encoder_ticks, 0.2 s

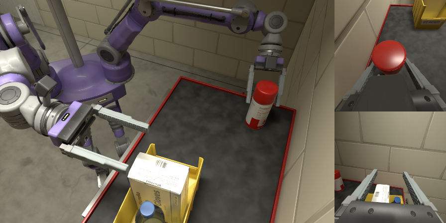R joints -12 31 70 90 39 84, 708 125 337, 63 78 -9, 78 -63 0, 75. L joints 50 36 85 51 79 -86, 532 564 113, 61 -35 -71, -50 -87 0, 78. Torso joints 283. Camera 957 115 699, -63 19 -75, 32 95 -3
1914,2399,2843,3073,2492,2999,75,2613,2461,3015,2631,2949,1065,78,283

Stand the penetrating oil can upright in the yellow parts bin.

1914,2399,2843,3073,2492,2999,75,2612,2462,3014,2631,2948,1066,78,283
